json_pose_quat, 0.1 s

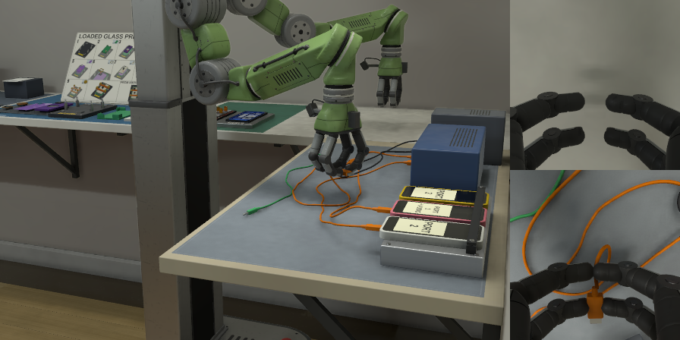R 394 -263 898, 0 1 -100, 51 86 1, 0, tips 19 -8 130, 18 6 131, -18 13 129, -18 -14 130. L 365 441 920, 0 0 -100, -1 100 0, 18, tips 18 16 130, 18 -17 130, -18 -17 130, -18 17 130. Base. Camera 714 -1482 1251, -37 89 -26, 93 38 -2
{"right": {"position": [0.394, -0.263, 0.898], "rotation": [0.000, 0.265, 0.964, 0.004], "gripper": 0.000, "thumb": [0.019, -0.008, 0.130], "index": [0.018, 0.006, 0.131], "middle": [-0.018, 0.013, 0.129], "ring": [-0.018, -0.014, 0.130]}, "left": {"position": [0.365, 0.441, 0.920], "rotation": [0.001, 0.003, -1.000, 0.001], "gripper": 0.018, "thumb": [0.018, 0.016, 0.130], "index": [0.018, -0.017, 0.130], "middle": [-0.018, -0.017, 0.130], "ring": [-0.018, 0.017, 0.130]}, "base": [0.000, 0.000, 0.000]}

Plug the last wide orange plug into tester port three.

{"right": {"position": [0.412, -0.209, 0.899], "rotation": [-0.001, 0.147, 0.989, 0.012], "thumb": [0.019, 0.007, 0.120], "index": [0.018, -0.017, 0.113], "middle": [-0.018, -0.008, 0.115], "ring": [-0.018, 0.008, 0.115]}, "left": {"gripper": 0.017}}
